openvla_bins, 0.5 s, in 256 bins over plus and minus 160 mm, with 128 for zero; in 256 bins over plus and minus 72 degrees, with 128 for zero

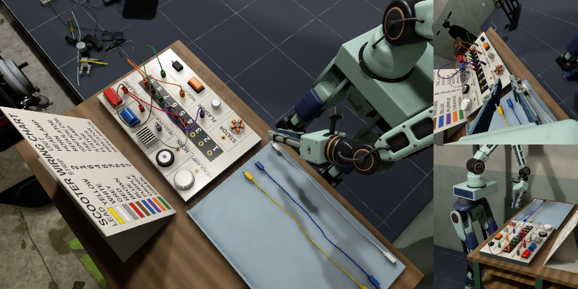R 171 -26 916, -55 -20 81, 84 -18 52, 24. Base. Camera 945, 1 -41 -91

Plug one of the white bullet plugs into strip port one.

154 159 162 156 139 95 45 128 128 128
